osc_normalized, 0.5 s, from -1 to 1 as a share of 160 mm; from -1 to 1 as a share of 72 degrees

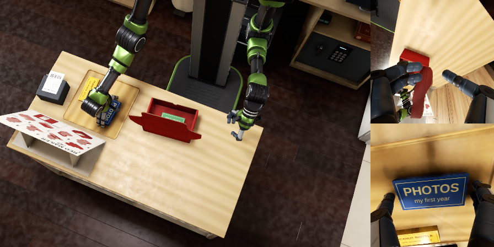R 504 -372 790, 0 0 -100, 99 -11 0, 126, tips 0 -84 141, 12 82 142, -12 83 142. L 463 228 995, 16 -35 -92, 91 41 0, 35, tips 0 26 130, 12 -25 130, -12 -25 130. Base. Camera 1019 182 2548, -31 -9 -95, -32 95 1

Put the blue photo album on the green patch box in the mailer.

[0.000, 0.001, 0.003, 0.001, -0.004, 0.000, -0.83, 0.000, 0.164, 0.043, 0.000, -0.131, 0.037, 0.000, -0.137, 0.038, 0.000, 0.000, 0.000, 0.000, 0.000, 0.000, 0.45, 0.000, 0.000, 0.000, 0.000, 0.000, 0.000, 0.000, 0.000, 0.000, 0.000, 0.000, 0.000]
